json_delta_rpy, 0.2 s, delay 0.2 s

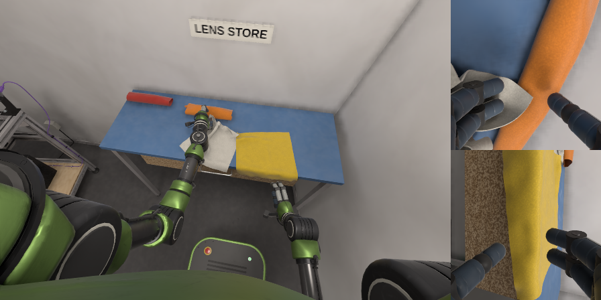R 399 -149 856, 88 28 -37, 36 11 93, 41, tips 0 -29 146, 12 28 147, -12 29 147. L 725 209 879, 77 0 -64, 62 27 74, 44, tips 0 31 146, 12 -30 146, -12 -30 147. Base. Camera 99 11 1630, 51 9 -86, 17 -99 0

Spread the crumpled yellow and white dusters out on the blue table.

{"left": {"position": {"x": -2.2, "y": 11.7, "z": -0.1}, "rotation": {"roll": -0.4, "pitch": 0.0, "yaw": 0.5}}}
